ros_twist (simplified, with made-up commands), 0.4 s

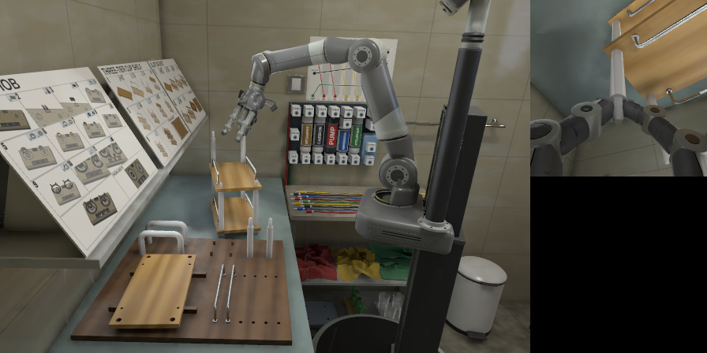R 671 -87 331, 29 2 -96, 5 100 3, 6, tips 0 -16 175, 30 99 175, 0 13 177, -30 108 171. Camera 68 1226 647, 34 -88 -33, -93 -37 3

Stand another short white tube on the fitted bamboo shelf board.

twist: {linear: {x: 0.001, y: 0.000, z: -0.016}, angular: {x: 0.00, y: 0.00, z: 0.00}}
gripper: {position: 0.000}
thumb: {thumb_x: 0.000, thumb_y: 0.000, thumb_z: 0.000}
index: {index_x: 0.000, index_y: 0.000, index_z: 0.000}
middle: {middle_x: 0.000, middle_y: 0.000, middle_z: 0.000}
ring: {ring_x: 0.000, ring_y: 0.000, ring_z: 0.000}
